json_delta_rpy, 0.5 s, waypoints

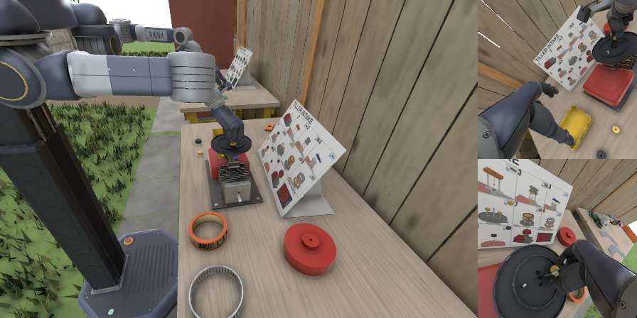R 505 -23 221, 0 1 -100, 67 -75 0, 11, tips 15 29 125, 15 65 126, 6 44 74, -10 40 66, -22 39 59. L 464 312 322, 0 0 -100, -91 42 0, 94, tips 15 7 124, 24 -102 125, 6 -101 125, -10 -40 66, -21 -39 59. Base. Camera 380 -688 606, 18 81 -56, 98 -21 1

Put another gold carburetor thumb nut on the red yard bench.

{"right": {"position": {"x": -1.4, "y": -0.9, "z": -0.6}, "rotation": {"roll": 0.1, "pitch": 0.4, "yaw": 36.2}, "grip": 0.00, "thumb": {"thumb_x": 0.9, "thumb_y": 16.5, "thumb_z": -5.3}, "index": {"index_x": 2.1, "index_y": -15.2, "index_z": -4.9}, "middle": {"middle_x": 0.0, "middle_y": 0.1, "middle_z": -2.6}, "ring": {"ring_x": -0.2, "ring_y": 0.0, "ring_z": -2.7}, "little": {"little_x": 1.1, "little_y": 1.2, "little_z": -3.2}}, "left": {"position": {"x": -0.5, "y": -1.3, "z": 0.4}, "rotation": {"roll": -0.1, "pitch": 0.0, "yaw": 0.9}, "grip": 0.97, "thumb": {"thumb_x": 0.1, "thumb_y": 0.2, "thumb_z": 0.3}, "index": {"index_x": 0.1, "index_y": -0.2, "index_z": 0.0}, "middle": {"middle_x": 0.0, "middle_y": -0.2, "middle_z": 0.0}, "ring": {"ring_x": 0.0, "ring_y": -0.1, "ring_z": -0.8}, "little": {"little_x": 0.2, "little_y": -0.1, "little_z": 0.0}}, "base": {"forward": 0.2, "left": 0.0, "turn_left": 0.0}}
